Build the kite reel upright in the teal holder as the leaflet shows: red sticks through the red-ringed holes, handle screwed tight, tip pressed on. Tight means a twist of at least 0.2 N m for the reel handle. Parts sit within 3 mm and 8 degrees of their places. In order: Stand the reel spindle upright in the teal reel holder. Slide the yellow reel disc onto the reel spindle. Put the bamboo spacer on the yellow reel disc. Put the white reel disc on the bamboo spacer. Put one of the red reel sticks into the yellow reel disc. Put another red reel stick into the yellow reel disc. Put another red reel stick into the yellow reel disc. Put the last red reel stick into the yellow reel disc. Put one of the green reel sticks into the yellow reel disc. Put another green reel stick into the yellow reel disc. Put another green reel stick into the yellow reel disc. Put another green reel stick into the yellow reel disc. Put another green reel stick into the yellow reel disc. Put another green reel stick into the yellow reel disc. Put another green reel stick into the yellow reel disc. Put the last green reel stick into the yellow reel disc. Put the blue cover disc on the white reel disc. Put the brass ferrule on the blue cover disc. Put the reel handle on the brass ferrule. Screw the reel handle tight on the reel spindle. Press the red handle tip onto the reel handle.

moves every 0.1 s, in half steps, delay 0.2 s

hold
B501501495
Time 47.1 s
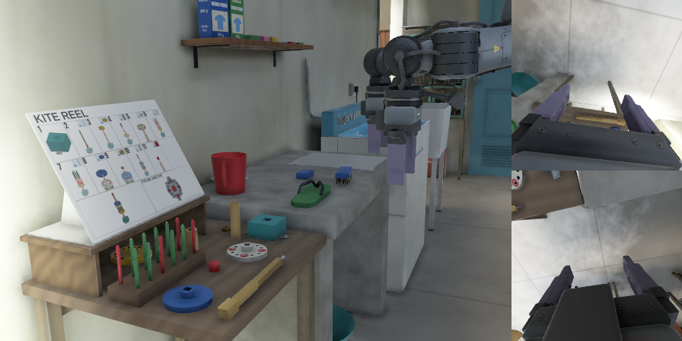C512 R575550555500600500546500589094e662483575 L563549469500600500453500411094e649484474

B503502485
B504503478
B503503482
hold
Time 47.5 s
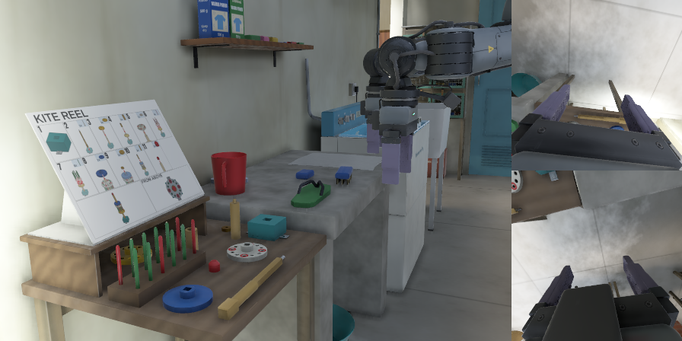C512 R575550557500600500549500587094e663483575 L561549472500600500451500413094e648484475

B500500499
B500500498
B501501496
B501501494
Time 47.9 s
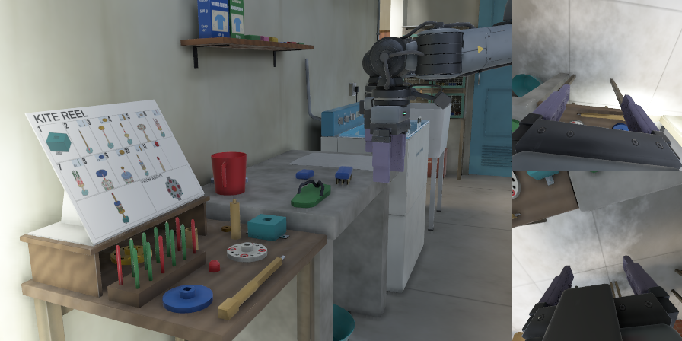C512 R575550559500600500551500586094e663483575 L559549474500600500449500414094e645484475

B501501493
B501501491
B502502490
B502502489
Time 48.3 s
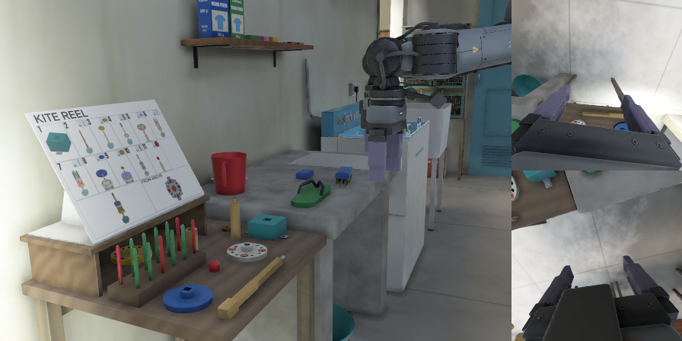C512 R575550561500600500553500585094e664483574 L558549476500600500447500415094e644484475

B502502488
B502502486
B503502485
B503502485
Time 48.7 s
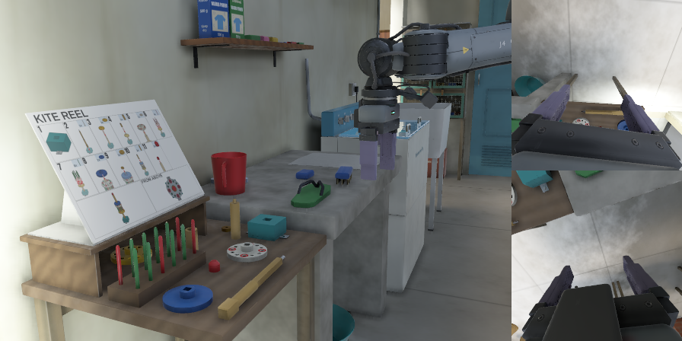C512 R575550564500600500556500583094e665483574 L555549480500600500444500417094e641484476

B503503485
B503503484
B503502483
B503502483
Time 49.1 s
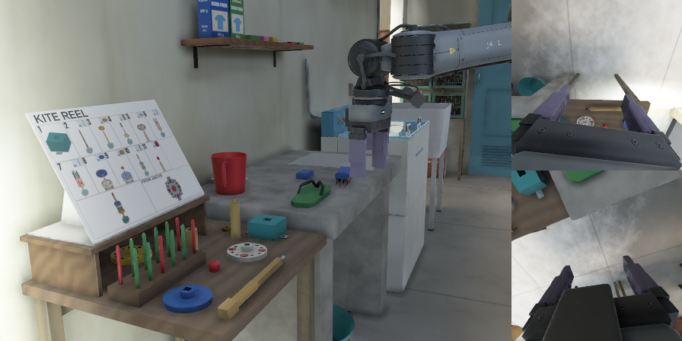C512 R576550568500600500560500580094e665483574 L551549485500600500440500420094e638484476

B503503483
B503503482
B503503482
B503503483
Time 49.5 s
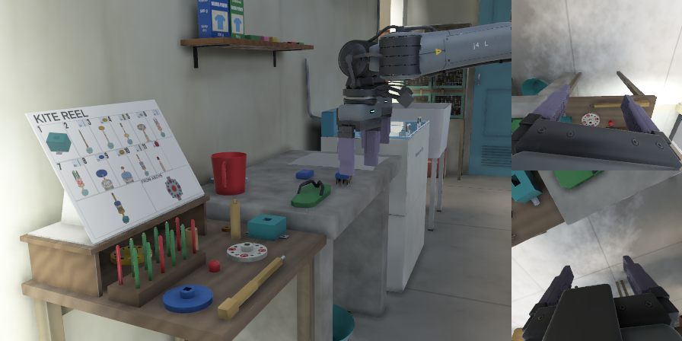C512 R577550572500600500563500577094e667483574 L548549490500600500437500423094e634484478

B502502484
B502502484
B503502484
B503503485
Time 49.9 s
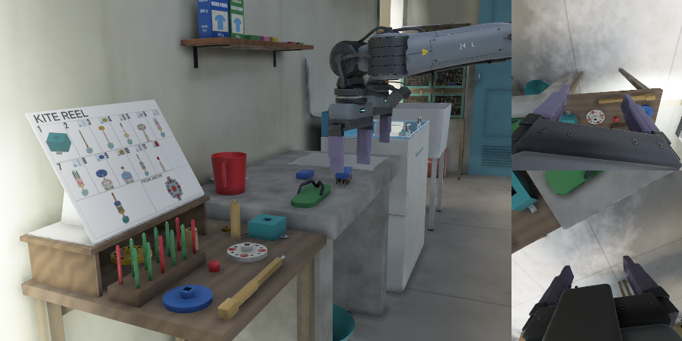C512 R578550576500600500568500574094e668483573 L545549496500600500432500426094e630484479

B502503486
B502502487
B502501488
B502501489
